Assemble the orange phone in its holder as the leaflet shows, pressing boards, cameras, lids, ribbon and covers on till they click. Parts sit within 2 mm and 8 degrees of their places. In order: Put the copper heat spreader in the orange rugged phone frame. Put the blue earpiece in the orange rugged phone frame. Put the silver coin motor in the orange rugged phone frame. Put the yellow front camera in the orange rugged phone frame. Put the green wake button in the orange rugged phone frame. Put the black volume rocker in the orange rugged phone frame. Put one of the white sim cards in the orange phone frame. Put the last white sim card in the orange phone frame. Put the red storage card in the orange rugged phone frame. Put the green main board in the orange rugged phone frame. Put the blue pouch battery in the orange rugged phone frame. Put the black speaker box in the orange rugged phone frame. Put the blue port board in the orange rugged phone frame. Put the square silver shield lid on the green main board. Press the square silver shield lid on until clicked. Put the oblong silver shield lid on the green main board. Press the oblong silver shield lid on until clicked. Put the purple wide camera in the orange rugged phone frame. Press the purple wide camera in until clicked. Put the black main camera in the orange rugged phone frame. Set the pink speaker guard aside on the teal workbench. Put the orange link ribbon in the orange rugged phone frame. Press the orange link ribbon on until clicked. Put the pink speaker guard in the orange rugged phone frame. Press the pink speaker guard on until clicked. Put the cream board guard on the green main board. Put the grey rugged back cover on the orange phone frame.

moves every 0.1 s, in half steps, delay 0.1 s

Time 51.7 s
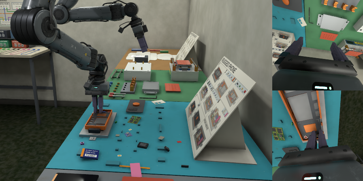C518 R458606505500600500400500508012e429511429 L511551587534594497508500600094e402506590

R499482498
R502482496500504500500
R507488495500512500500
R513496491500528500500
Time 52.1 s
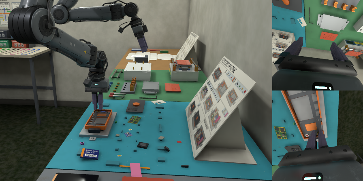C518 R459602504500600500401500510012e428510428 L511551587534594497508500600094e402506590

R523500484500548500500
R531502475497568500500
R538502470497582500500e444500538
R540502469497586500500
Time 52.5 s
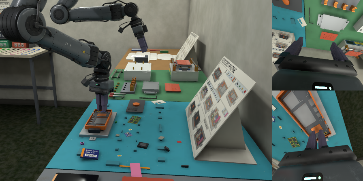C518 R466602499500600499418500557012e417510433 L512551587534594497508500600094e402506590

R538502468497588500500
R543502467498588497500
R541504468498588497500
R535504470496580498500
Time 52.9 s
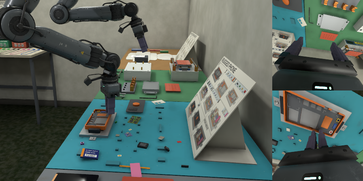C518 R474603492499600498472502596012e408511445 L511551587534594497508500600094e402506590

R531502475496568498500
R523500481498548497500
R513500491499526498500
R507500495500512500500
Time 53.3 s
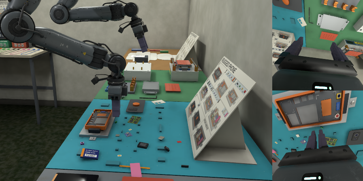C518 R479603488499600497510503599012e406512453 L511551587534594497508500600094e402506590

hold
hold
hold
R500508500499498498496
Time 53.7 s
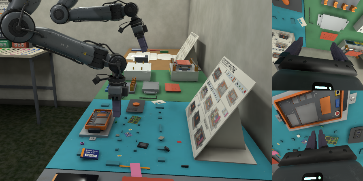C518 R480603488499600497512503599012e406512453 L511551587534594497508500600094e402506590

R500516500
R500524500500500500496
R501528502
R500526500500500500497
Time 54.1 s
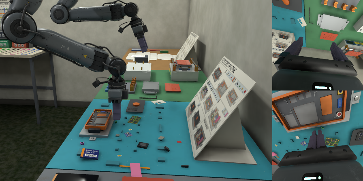C518 R480608488500600496511504599006e407513455 L511551587534594497508500600094e402506590

R499520498
R500518500
R498516501
R500510500
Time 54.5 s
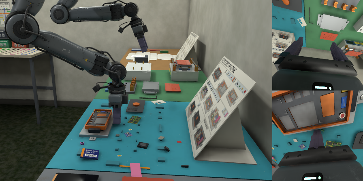C518 R480612488500600496511504599000e408514457 L512551587534594497508500600094e402506590

R500504500
R502502503
R501500509
R502500513
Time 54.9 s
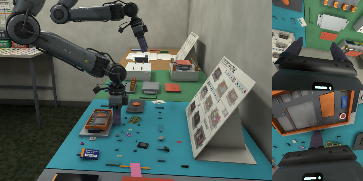C518 R480613489500600496511504599000e409514457 L511551587534594497508500600094e402506590

R502500516
R502500516
R502500516
R502500516
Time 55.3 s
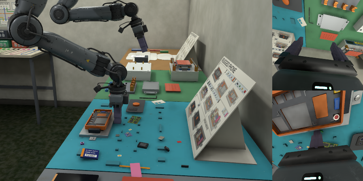C518 R480613492500600496511504599000e411515457 L511551587534594497508500600094e402506590

R502500513
R501500509
hold
R500500497
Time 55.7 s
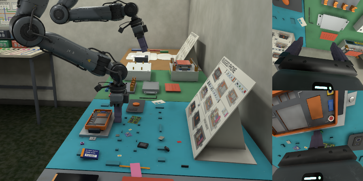C518 R480613494500600496511504599000e412515458 L511551587534594497508500600094e402506590

R499500496
hold
hold
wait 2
R501500504
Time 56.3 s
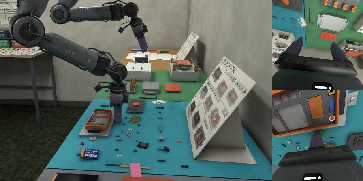C518 R480613494500600496511504599000e411515458 L511551587534594497508500600094e402506590

R503500510
R503500515
R502500520
R502500523
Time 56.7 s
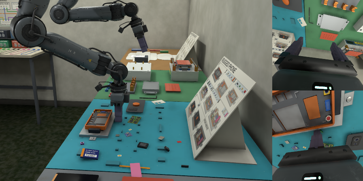C518 R481613497500600496511504599000e413516458 L512551587534594497508500600094e402506590

R502500523
R504500522
R502500520
R502500516
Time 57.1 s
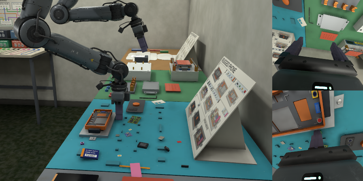C518 R481613502500600496511504599000e415517460 L512551587534594497508500600094e402506590

R501500509
hold
R499500498
R499500496
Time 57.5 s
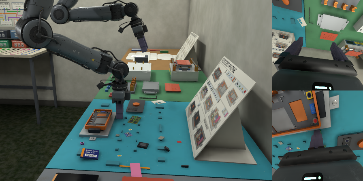C518 R481613503500600496511504599000e416517460 L512551587534594497508500600094e402506590

R499500496
hold
hold
R500490500
